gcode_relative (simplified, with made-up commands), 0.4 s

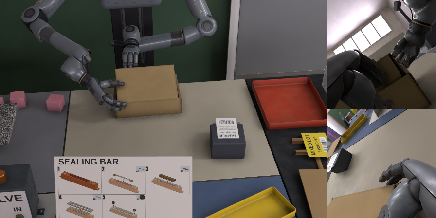R 628 -59 93, -15 94 -31, 91 1 -42, 81, tips 16 -1 124, 28 96 125, 6 96 124, -13 40 67. L 460 -32 80, 70 -6 -71, -71 -2 -70, 32, tips 17 -23 124, 26 -70 124, 6 -73 124, -13 -40 66. Base. Camera 2226 5 1256, -79 5 -61, 8 100 -2

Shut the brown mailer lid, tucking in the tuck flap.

T1 G91 G1 X0.0 Y0.0 Z0.0 A-0.3 B-0.5 C-0.1 S67.6
T1 M100 (thumb) 2.7 11.7 2.1
T1 M100 (index) 0.3 -5.2 1.0
T1 M100 (middle) 0.0 -4.6 0.5
T1 M100 (ring) 0.2 0.0 -2.2
T2 G91 G1 X-3.9 Y-0.7 Z0.6 A0.0 B0.0 C0.0 S33.5
T2 M100 (middle) 0.0 -1.1 0.2
